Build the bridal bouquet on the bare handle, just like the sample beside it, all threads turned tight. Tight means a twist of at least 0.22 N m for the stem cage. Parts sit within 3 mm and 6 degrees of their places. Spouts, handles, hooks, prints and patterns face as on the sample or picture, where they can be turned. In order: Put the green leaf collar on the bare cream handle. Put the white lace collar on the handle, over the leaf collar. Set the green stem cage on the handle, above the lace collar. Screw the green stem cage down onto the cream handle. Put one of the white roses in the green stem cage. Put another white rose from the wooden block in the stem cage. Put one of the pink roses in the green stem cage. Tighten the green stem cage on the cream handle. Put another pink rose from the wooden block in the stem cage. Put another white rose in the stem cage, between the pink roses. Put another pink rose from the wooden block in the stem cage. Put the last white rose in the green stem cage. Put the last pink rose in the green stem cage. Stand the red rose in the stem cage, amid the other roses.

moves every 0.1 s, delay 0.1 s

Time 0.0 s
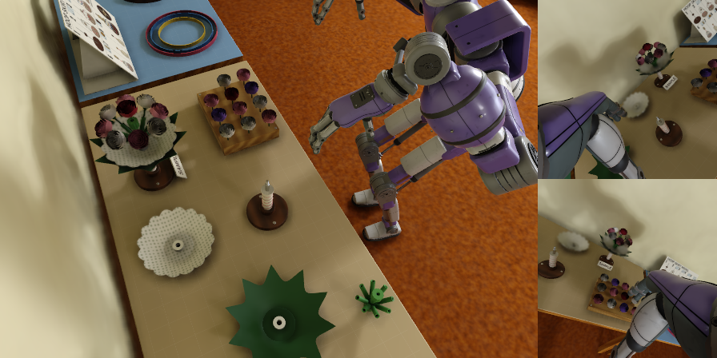C556 R551651485500600500401500485096t515488623i521606624m504606625r487607622e551608560 L543653385500600500599500515096t515512623i521394624m504394625r487393622e621651366

hold
B501501500
B503505500
B506510500
B509515500
B512520500
B515524501
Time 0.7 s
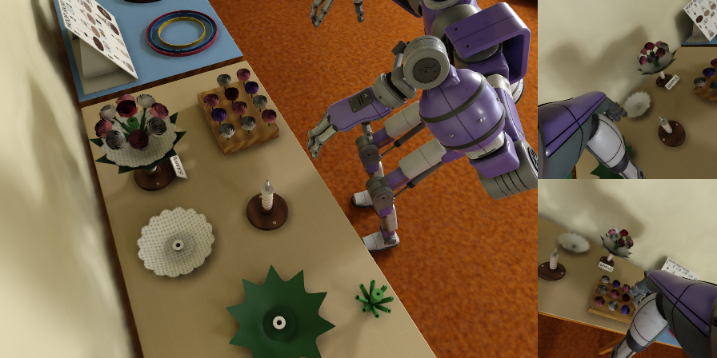C556 R550651481500600500401500485096t515488623i521606624m504606625r487607622e549608556 L542653381500600500599500515096t515512623i521394624m504394625r487393622e619651362

B517528501
B519531501
B520533500
B521535500
B523537500
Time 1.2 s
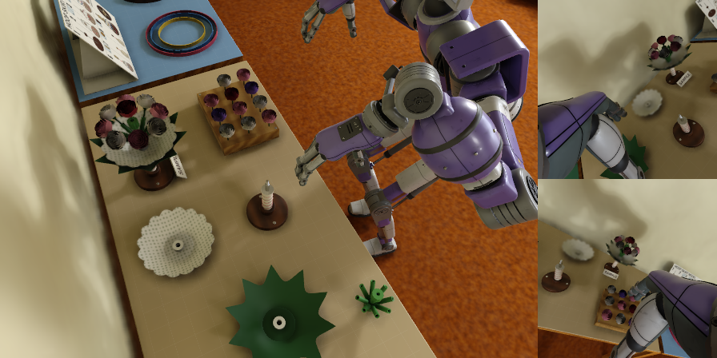C556 R543651464500600500401500485096t515488623i521606624m504606625r487607622e542608539 L535653364500600500599500515096t515512623i521394624m504394625r487393622e612651345

B523537501
B523537501
B522535501
B521534500
B520532500
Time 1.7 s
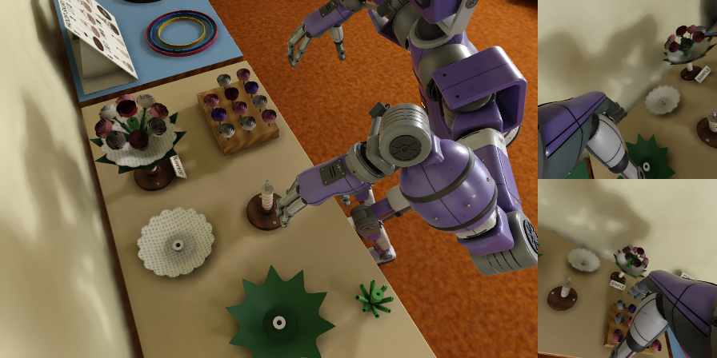C556 R533651442500600500401500485096t515488623i521606624m504606625r487607622e532608517 L526653342500600500599500515096t515512623i521394624m504394625r487393622e603651323

B518530501
B516527501
B514523500
B512518500
B509514500
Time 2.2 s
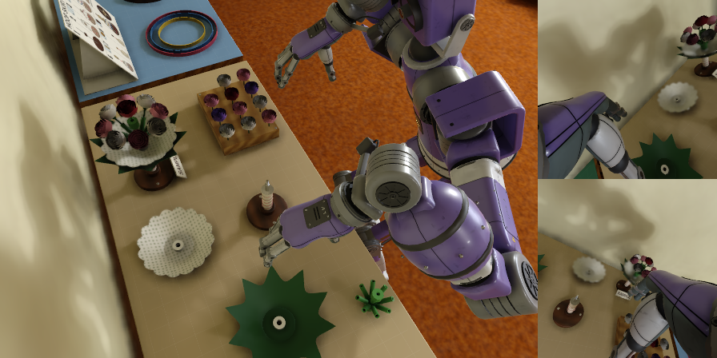C556 R526651423500600500401500485096t515488623i521606624m504606625r487607622e524608498 L518653324500600500599500515096t515512623i521394624m504394625r487393622e596651304

B505509500
B503505500
hold
hold
hold
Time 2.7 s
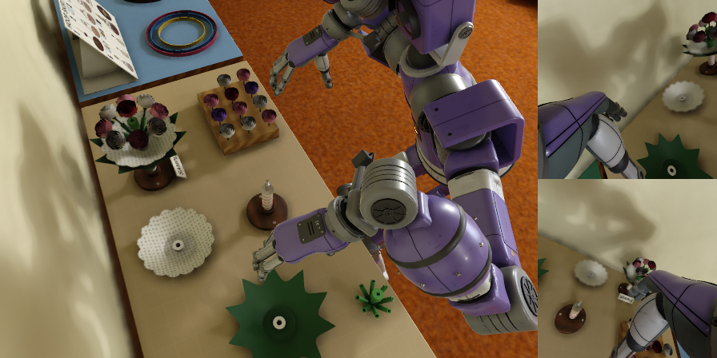C556 R524651420500600500401500485096t515488623i521606624m504606625r487607622e523608495 L517653320500600500599500515096t515512623i521394624m504394625r487393622e594651302

hold
Li501500500r500513502
Li502500500m501500500r500540494
Li502500500m502500500r502561468
Lr503551450
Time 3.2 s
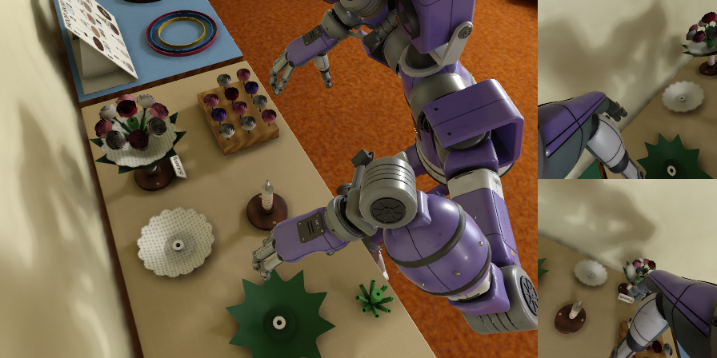C556 R524651420500600500401500485096t515488623i521606624m504606625r487607622e523608495 L517653321500600500599500515096t515512623i522395624m505394625r487422620e594651302

Lr503524453
hold
hold
R491499506500498500500 L494507504t500499500i501503501m500501500r500500497
R481497512500495500500 L488516508500499500500t500494501i501510501m500507500
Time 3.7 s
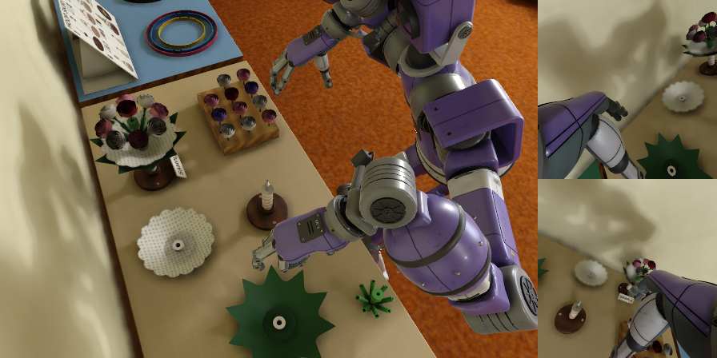C556 R524651420500600500401500485096t515488623i521606624m504606625r487607622e523608495 L517653321500600500599500515096t515512623i523394624m506394625r490460567e594651302

R471496521500493500500 L480527513500497500500t500489501i500515501m500512500
R464495528500490500500 L476537516500497500500t500485501i500512500m500512500
R462494536500488500500 L476544515500497500500t500487500i500510500m500512500
R466493542500487500500 L479548512500496500500t500495500i500504500m500506500
R475493547500486501500e525525548 L485551506500496500500t500495500i500504500m500505500
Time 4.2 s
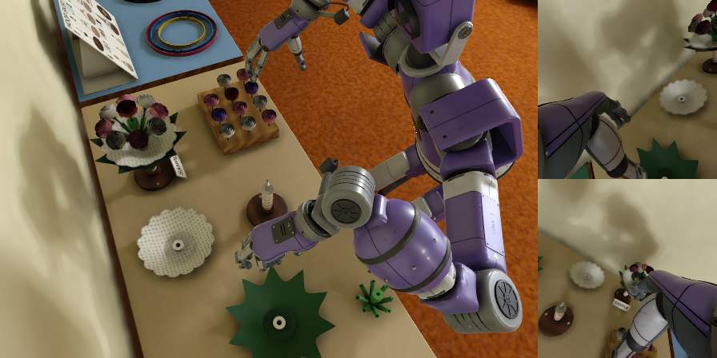C556 R509649432501600500405500470096t515488623i521606624m504606625r487607622e525619513 L506669327500600500598500520072t515497624i524411625m506408625r490460566e589657303

R484492551500486501500e532522547 L492553500500496501500t500495500i500501500m500501500
R496492554500486500500 L501553494500496501500t500486500i500505500m500505500r500500498
R505492554500486500500 L507553489500497500500t500498500i500501500m500501500r499500500
R512493550501487500500 L512550484500497500500t500502500m500502500r500500501
R516494545501489500500 L516549481500496500500i500498500r500500501
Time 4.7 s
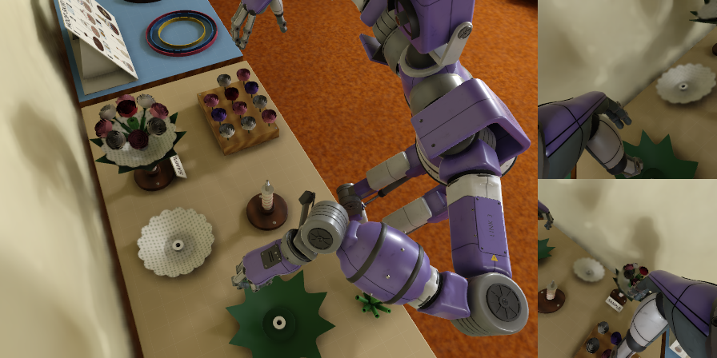C556 R502645460500600499416500446096t515488623i521606624m504606625r487607622e542632537 L503697326500600500596500526055t515486624i524417626m506414625r490460565e595661302

R514496533501492500500 L517545481499497501500t500503500
R510498522500495500500 L516542482499497500500
R505499511 L512532485500498500500
L508521490500498500500
L504509496500499500500
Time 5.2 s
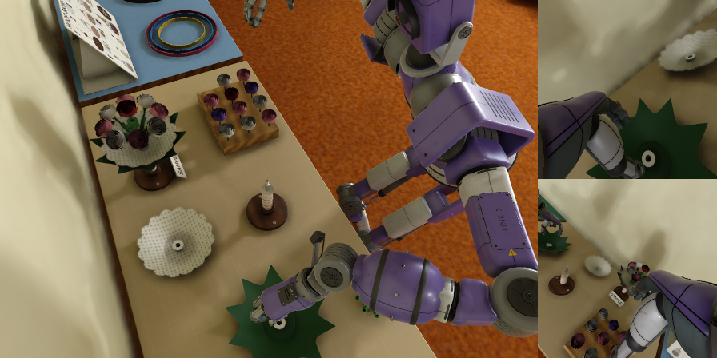C556 R508643476500600499423499436096t515488623i521606624m504606625r487607622e555638546 L512721316500600500595500532062t515491624i524415626m506414625r490460566e605654302

L501503499
hold
L500500500
L500501500t500497500i500502500m501503500
L500507500t500495500i500505500m501505500
L499515500m500505500
